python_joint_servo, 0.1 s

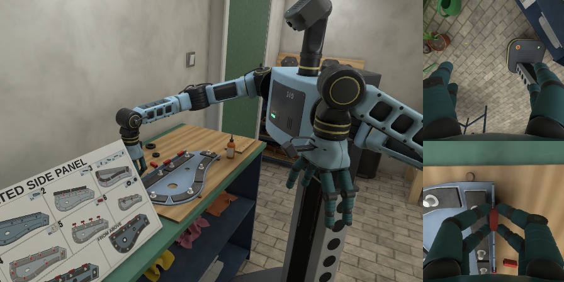R joints 71 24 -75 57 -108 86 -103, 594 -185 884, 0 0 -100, 70 -71 0, 6, tips 19 -10 130, 19 12 130, -19 12 131, -19 -11 130. L joints 104 107 -73 130 -73 115 -63, 272 411 1123, 0 0 -100, 0 -100 0, 112, tips 19 66 131, 19 -66 131, -19 -66 131, -19 66 131. Torso joints 723. Base. Camera 628 826 1444, -29 -88 -38, -96 29 5
right.servo_j([1.242, 0.415, -1.313, 0.993, -1.884, 1.506, -1.802])
right.gripper.move(0.006)
right.move_thumb(0.019, -0.010, 0.130)
right.move_index(0.019, 0.012, 0.130)
right.move_middle(-0.019, 0.012, 0.131)
right.move_ring(-0.019, -0.011, 0.130)
left.servo_j([1.818, 1.869, -1.279, 2.274, -1.267, 2.015, -1.107])
left.gripper.move(0.112)
left.move_thumb(0.019, 0.066, 0.131)
left.move_index(0.019, -0.066, 0.131)
left.move_middle(-0.019, -0.066, 0.131)
left.move_ring(-0.019, 0.066, 0.131)
torso.move(0.723)
base.move(0.000, 0.000, 0.000)

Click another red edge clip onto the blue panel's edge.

right.servo_j([1.224, 0.409, -1.320, 0.980, -1.890, 1.481, -1.805])
right.gripper.move(0.000)
right.move_thumb(0.018, 0.008, 0.121)
right.move_index(0.019, -0.016, 0.114)
right.move_middle(-0.019, -0.018, 0.113)
right.move_ring(-0.019, 0.019, 0.113)
